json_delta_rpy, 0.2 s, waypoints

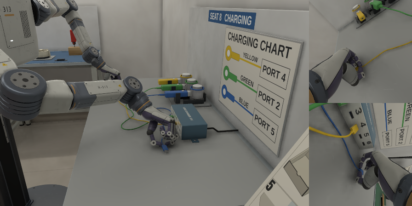R 667 -167 3, 13 -51 -85, 98 21 2, 3, tips 17 31 107, 23 56 108, 7 43 71, -10 40 63, -21 39 57. L 339 437 -5, 9 -9 -99, -94 -33 -6, 0, tips 18 -37 105, 19 -51 108, 6 -43 71, -10 -40 63, -22 -39 57. Base. Camera 711 -848 435, -10 92 -38, 99 11 -1

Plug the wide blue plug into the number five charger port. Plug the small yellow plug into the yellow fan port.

{"right": {"position": {"x": -1.6, "y": 1.2, "z": -5.1}, "rotation": {"roll": 0.0, "pitch": 0.5, "yaw": 0.1}, "grip": 0.00, "thumb": {"thumb_x": 0.7, "thumb_y": 9.6, "thumb_z": -5.8}, "index": {"index_x": -1.8, "index_y": -12.1, "index_z": -7.5}, "middle": {"middle_x": 0.0, "middle_y": 0.0, "middle_z": -2.3}, "ring": {"ring_x": 0.0, "ring_y": 0.0, "ring_z": -2.2}, "little": {"little_x": 0.4, "little_y": 0.5, "little_z": -1.9}}, "left": {"position": {"x": 0.6, "y": 0.4, "z": -1.9}, "thumb": {"thumb_x": 0.8, "thumb_y": -2.9, "thumb_z": -0.2}, "index": {"index_x": 0.6, "index_y": 3.7, "index_z": -2.0}, "middle": {"middle_x": -0.1, "middle_y": 0.0, "middle_z": 0.5}, "ring": {"ring_x": 0.0, "ring_y": -0.1, "ring_z": 0.3}, "little": {"little_x": 0.2, "little_y": 0.0, "little_z": 0.0}}, "base": {"forward": 0.1, "left": 0.0, "turn_left": 0.0}}
